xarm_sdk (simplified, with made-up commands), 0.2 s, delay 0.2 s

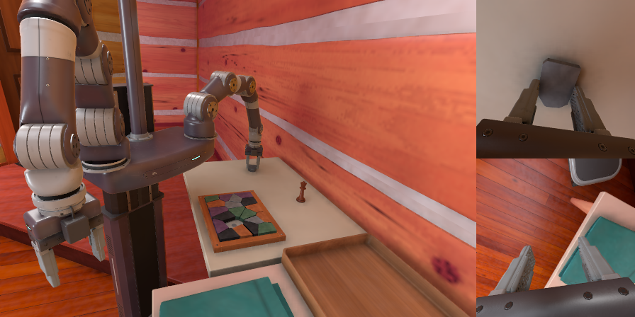R 306 -381 252, -1 0 -100, 1 100 0, 65. L 33 634 29, 0 0 -100, 82 57 -1, 47. Base. Camera 731 -504 614, -53 76 -38, 80 59 5
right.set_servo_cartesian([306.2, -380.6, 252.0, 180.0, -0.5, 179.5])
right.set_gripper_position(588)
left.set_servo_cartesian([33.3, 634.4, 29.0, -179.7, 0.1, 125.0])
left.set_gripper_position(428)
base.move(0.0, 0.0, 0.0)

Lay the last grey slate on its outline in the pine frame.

right.set_servo_cartesian([306.0, -380.8, 251.9, 179.9, -0.4, 179.5])
left.set_servo_cartesian([39.9, 625.4, 64.4, -179.7, 0.1, 128.4])
left.set_gripper_position(357)
base.move(-0.2, 0.0, 0.0)
